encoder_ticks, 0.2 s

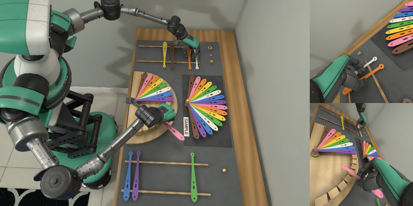R joints 96 53 -79 101 91 -60 -6, 564 -131 913, 0 -1 -100, 62 78 -1, 7, tips 15 35 125, 24 57 126, 6 58 126, -10 41 61, -22 40 55. L joints 97 47 -90 66 75 -50 23, 714 314 848, 0 0 -100, -100 4 0, 20, tips 15 -29 125, 23 -64 126, 6 -64 126, -10 -40 66, -21 -39 59. Torso joints 178. Base. Camera 557 -574 1768, -3 52 -85, 100 4 -1
3135,2656,1153,3195,3078,1362,1985,7,15,35,125,24,57,126,6,58,126,-10,41,61,-22,40,55,3156,2579,1021,2799,2901,1478,2306,20,15,-29,125,23,-64,126,6,-64,126,-10,-40,66,-21,-39,59,178,0,0,2048

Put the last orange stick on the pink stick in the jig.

3120,2583,1170,3194,3135,1332,1873,0,14,41,123,23,54,124,6,54,124,-10,41,61,-21,40,55,3155,2579,1021,2798,2901,1479,2306,20,15,-29,125,23,-64,126,6,-64,126,-10,-40,66,-21,-39,60,178,0,0,2048
